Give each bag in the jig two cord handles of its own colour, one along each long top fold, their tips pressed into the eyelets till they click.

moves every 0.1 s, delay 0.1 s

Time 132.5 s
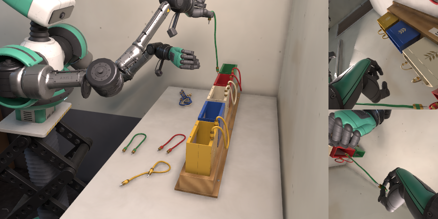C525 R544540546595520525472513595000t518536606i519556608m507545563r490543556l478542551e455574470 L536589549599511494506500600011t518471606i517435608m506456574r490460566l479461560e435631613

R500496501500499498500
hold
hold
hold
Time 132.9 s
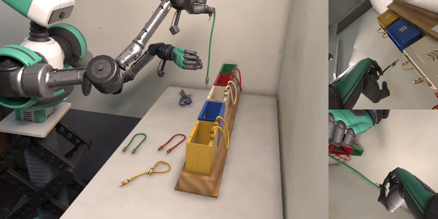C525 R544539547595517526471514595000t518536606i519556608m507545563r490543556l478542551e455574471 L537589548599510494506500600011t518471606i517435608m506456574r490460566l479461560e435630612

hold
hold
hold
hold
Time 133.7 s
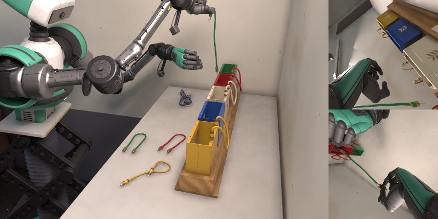C525 R544539546595517526471514595000t518536606i519556608m507545563r490543556l478542551e455574471 L537589548599510494506500600011t518471606i517435608m506456574r490460566l479461560e435630612

hold
hold
hold
hold
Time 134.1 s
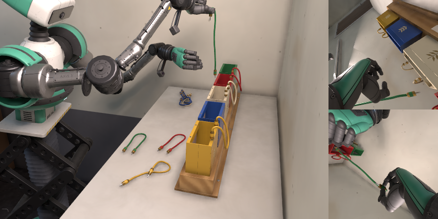C525 R544539546595517526471514595000t518536606i519556608m507545563r490543556l478542551e455574471 L537589548599510494506500600011t518471606i517435608m506456574r490460566l479461560e435630612

hold
hold
hold
hold
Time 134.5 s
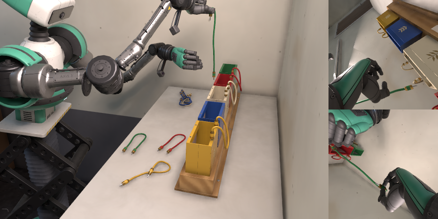C525 R544539546595517526471514595000t518536606i519556608m507545563r490543556l478542551e455574471 L537589548599510494506500600011t518471606i517435608m506456574r490460566l479461560e435630612

hold
hold
hold
hold
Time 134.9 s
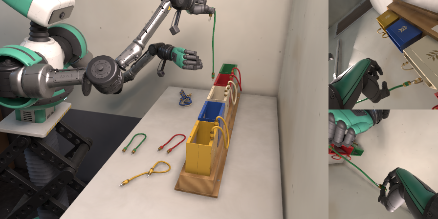C525 R544539546595517526471514595000t518536606i519556608m507545563r490543556l478542551e455574471 L537589548599510494506500600011t518471606i517435608m506456574r490460566l479461560e435630612

hold
hold
hold
hold
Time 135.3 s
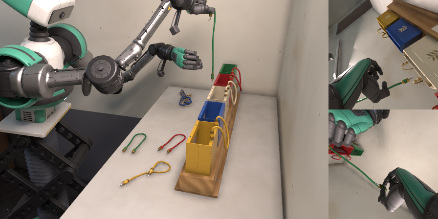C525 R544539546595517526471514595000t518536606i519556608m507545563r490543556l478542551e455574471 L537589548599510494506500600011t518471606i517435608m506456574r490460566l479461560e435630612

hold
Rt502513494i503486491
hold
hold
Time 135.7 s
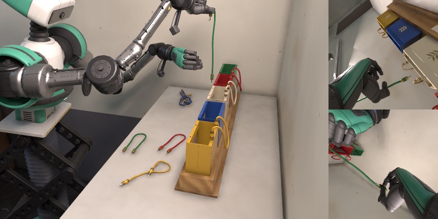C525 R544539546595517526471514595000t518536606i519556608m507545563r490543556l478542551e455574471 L537589548599510494506500600011t518471606i517435608m506456574r490460566l479461560e435630612

hold
hold
hold
hold
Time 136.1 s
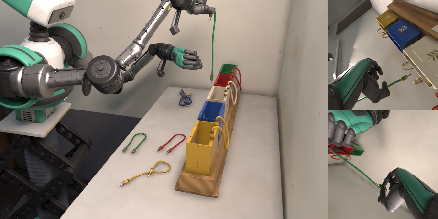C525 R544539546595517526471514595000t518536606i519556608m507545563r490543556l478542551e455574471 L537589548599510494506500600011t518471606i517435608m506456574r490460566l479461560e435630612

hold
hold
hold
hold
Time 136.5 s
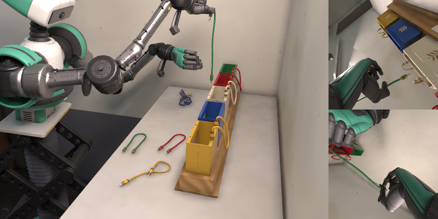C525 R544539546595517526471514595000t518536606i519556608m507545563r490543556l478542551e455574471 L537589548599510494506500600011t518471606i517435608m506456574r490460566l479461560e435630612

hold
hold
hold
hold
